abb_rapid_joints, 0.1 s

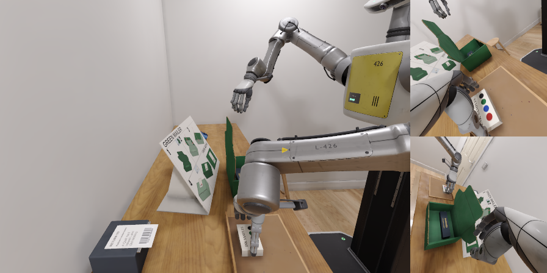R joints -49 146 32 126 41 -8 72, 562 -195 294, 9 0 -100, 70 71 6, 26, tips 15 29 134, 25 72 135, 6 72 135, -11 72 131. L joints 55 62 -67 81 119 -60 -75, 630 334 53, -1 0 -100, -1 100 0, 104, tips 9 9 133, 25 -112 135, 6 -112 135, -11 -112 132. Torso joints 767. Base. Camera 739 763 468, 1 -95 -31, -100 0 -4
T_ROB_R: MoveAbsJ [-49.2,146.0,32.1,126.1,40.8,-7.7,71.8], vmax, fine, tool0;
T_ROB_R: g_MoveTo 26.4;
T_ROB_R: Set_thumb [15.0,29.2,134.3];
T_ROB_R: Set_index [24.8,71.7,135.3];
T_ROB_R: Set_middle [6.2,71.9,135.1];
T_ROB_R: Set_ring [-11.1,72.1,131.3];
T_ROB_L: MoveAbsJ [55.1,62.1,-66.8,81.0,118.8,-59.9,-74.7], vmax, fine, tool0;
T_ROB_L: g_MoveTo 103.7;
T_ROB_L: Set_thumb [8.9,9.1,133.1];
T_ROB_L: Set_index [25.1,-111.9,134.8];
T_ROB_L: Set_middle [6.5,-111.8,135.4];
T_ROB_L: Set_ring [-11.2,-111.6,131.6];
Set_torso [767.4];
Set_base [0.0,0.0,0.0];

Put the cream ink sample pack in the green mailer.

T_ROB_R: MoveAbsJ [-49.1,146.0,32.1,126.2,40.9,-7.7,71.8], vmax, fine, tool0;
T_ROB_R: g_MoveTo 26.2;
T_ROB_R: Set_thumb [14.9,30.2,134.0];
T_ROB_R: Set_index [24.8,71.8,135.3];
T_ROB_R: Set_middle [6.3,71.6,135.0];
T_ROB_R: Set_ring [-11.1,72.0,131.3];
T_ROB_L: MoveAbsJ [53.9,60.8,-66.7,79.4,118.2,-59.3,-76.0], vmax, fine, tool0;
T_ROB_L: g_MoveTo 98.0;
T_ROB_L: Set_thumb [9.9,3.6,134.1];
T_ROB_L: Set_index [25.1,-106.4,135.8];
T_ROB_L: Set_middle [6.5,-108.8,135.4];
T_ROB_L: Set_ring [-11.2,-109.1,131.6];
Set_base [0.0,-0.1,0.0];
